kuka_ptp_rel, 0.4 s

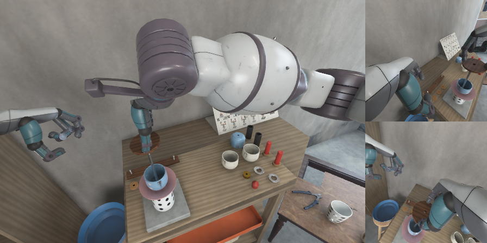R joints 90 23 -65 107 43 -101 89, 718 61 371, 6 20 -98, 96 -29 0, 35, tips 21 21 153, 21 98 155, 9 55 79. L joints 82 28 -31 56 84 -93 -22, 855 234 347, -30 -29 -91, -69 73 -1, 29, tips 24 -24 133, 24 -92 135, 9 -54 93. Torso joints 534. Camera 374 142 652, 69 -41 -59, -57 -82 -10

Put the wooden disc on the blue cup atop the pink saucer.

R: PTP_REL {A1 -1.62, A2 0.88, A3 -0.01, A4 1.25, A5 -1.74, A6 1.92, A7 0.98}
R: GRIP(20.1)
L: PTP_REL {A1 -0.02, A2 0.03, A3 0.01, A4 0.06, A5 0.01, A6 -0.01, A7 0.02}
L: GRIP(29.1)
